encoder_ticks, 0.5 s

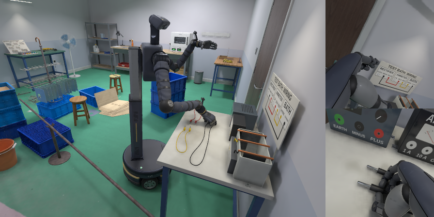R joints -3 48 -27 107 6 -52 88, 476 -310 0, 21 29 -93, 82 -58 0, 4, tips 17 33 107, 18 60 108, 6 44 74, -10 40 66, -22 40 59. L joints 53 24 -14 109 82 -64 54, 524 43 553, -16 -95 -26, -93 24 -27, 96, tips 15 12 123, 21 -106 124, 4 -106 125, -13 -107 122, -28 -104 102. Torso joints 773. Base. Camera -120 -1410 699, 16 88 -44, 99 -16 4
2014,2593,1739,3267,2115,1462,3052,4,17,33,107,18,60,108,6,44,74,-10,40,66,-22,40,59,2646,2322,1890,3289,2985,1319,2667,96,15,12,123,21,-106,124,4,-106,125,-13,-107,122,-28,-104,102,773,0,0,2048

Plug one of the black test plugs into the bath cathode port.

1945,2705,1848,3382,2206,1357,3147,0,18,41,103,19,52,104,7,44,68,-10,40,60,-21,40,56,2646,2322,1889,3290,2984,1319,2667,96,15,12,123,21,-106,124,4,-106,125,-13,-107,122,-28,-104,102,773,0,0,2048
